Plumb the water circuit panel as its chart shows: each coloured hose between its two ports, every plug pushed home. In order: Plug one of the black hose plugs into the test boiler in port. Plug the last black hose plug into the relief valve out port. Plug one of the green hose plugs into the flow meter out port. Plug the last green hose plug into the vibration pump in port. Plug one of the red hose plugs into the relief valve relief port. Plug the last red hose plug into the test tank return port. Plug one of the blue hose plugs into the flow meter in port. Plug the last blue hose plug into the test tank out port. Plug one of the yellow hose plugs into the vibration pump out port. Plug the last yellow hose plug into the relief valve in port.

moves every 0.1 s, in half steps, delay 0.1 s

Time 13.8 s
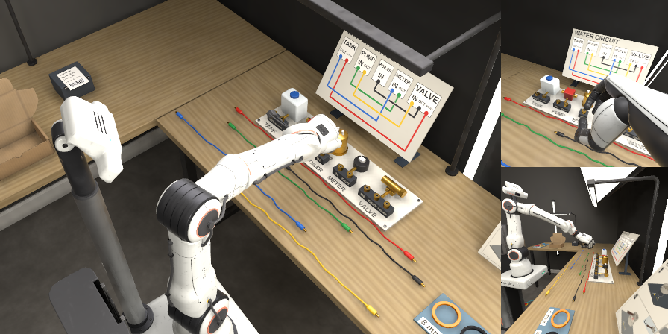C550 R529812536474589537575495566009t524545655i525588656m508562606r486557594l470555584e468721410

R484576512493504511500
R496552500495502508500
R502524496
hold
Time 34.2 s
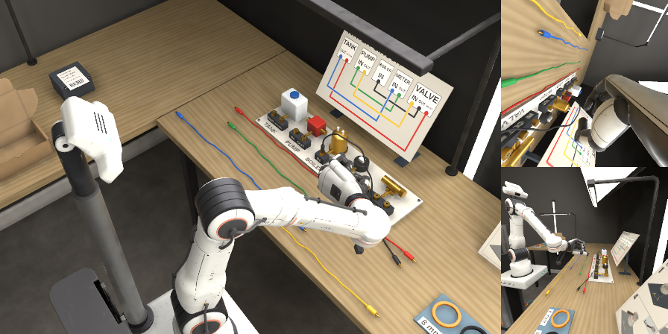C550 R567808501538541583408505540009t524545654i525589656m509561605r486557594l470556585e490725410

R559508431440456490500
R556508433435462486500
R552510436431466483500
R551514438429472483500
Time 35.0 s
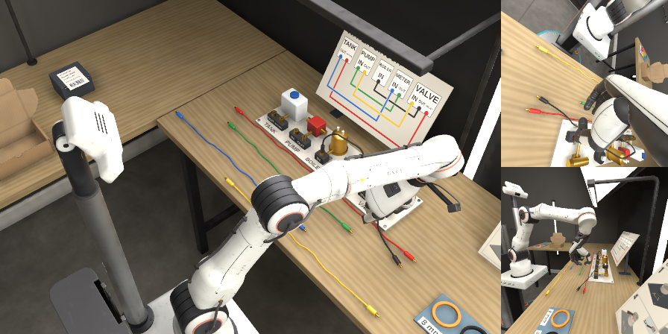C550 R588817472517593531408526472009t524545654i525589656m509561605r486557594l470556585e511738423

R523582477429482494500
R509582492445486498500
R502564499469492500500
R498534497
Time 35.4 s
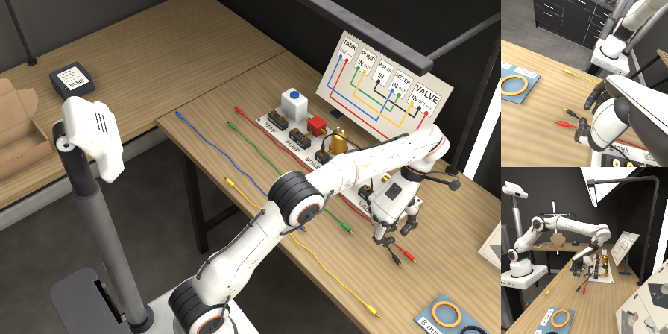C550 R594835463520597484414509450009t524545654i525589656m509561605r486557594l470556585e521755439

R498512497498500501500
R499502498500500500500
hold
R499498498
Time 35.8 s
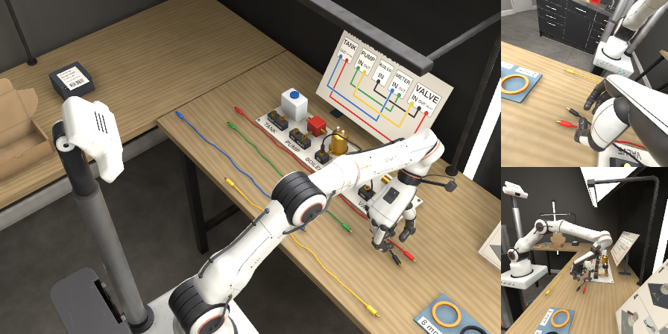C550 R593838463520596482414508449009t524545654i525589656m509561605r486557594l470556585e522755440

hold
hold
R497510488494508494500
R496520474486514488500
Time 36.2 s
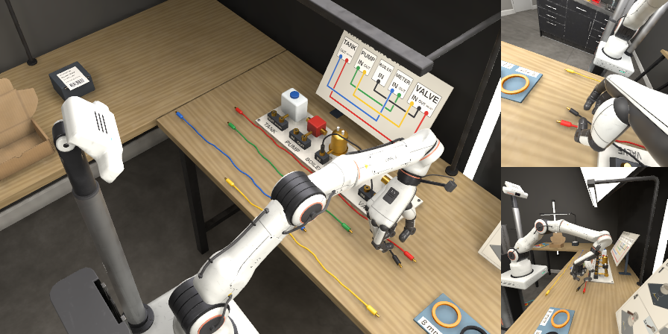C550 R594838462521596481414509450009t524545654i525589656m509561605r486557594l470556585e521755440

R495524473484516486500
R495522480486514488500
R495522484487512489500
R497524490489510490500
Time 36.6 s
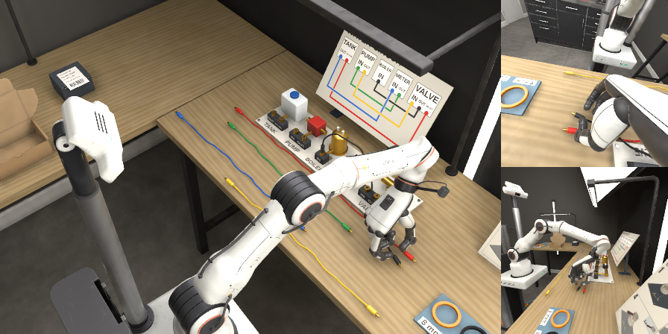C550 R593843457526591469410512458009t524545654i525589656m509561605r486557594l470556585e521755440

R499522494494506494500
R498518497499502498500
R499514498
R497510499
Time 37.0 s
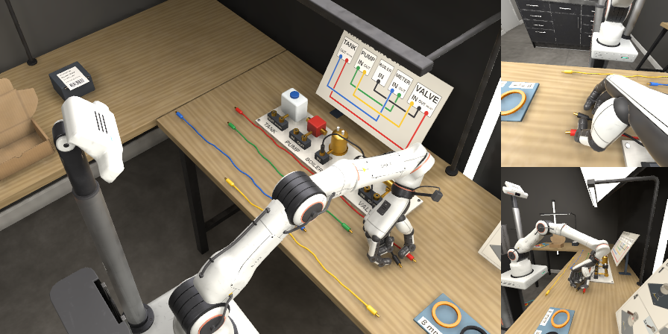C550 R593848455529588463409514462009t524545654i525589656m509561605r486557594l470556585e522757441

hold
hold
R500508500t499502500i499499501
Rt500505500i500497501
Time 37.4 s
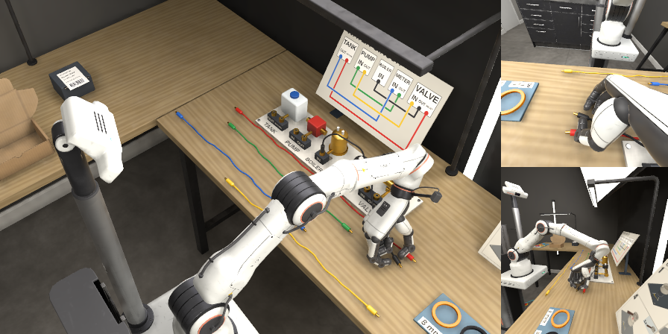C550 R593848455529588463409514462008t525545654i525588655m509562605r486557594l470556585e522757441

Rt499504500
Rt499504500i500497501
Ri500497501
Rt499503500i500497501
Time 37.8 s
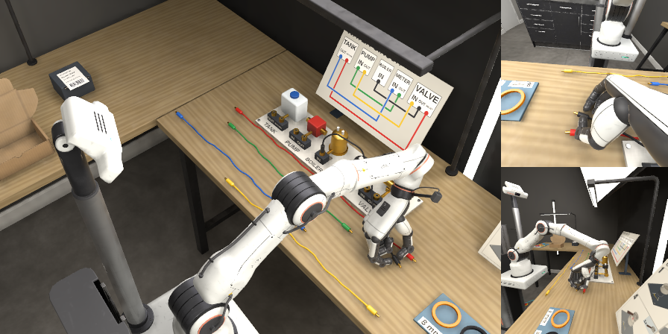C550 R593848455529588463409514462002t525549654i526584655m509561605r486557594l470556585e522757441

Rt499497500i500497501
Ri500497501
Ri500497501
Ri500497502
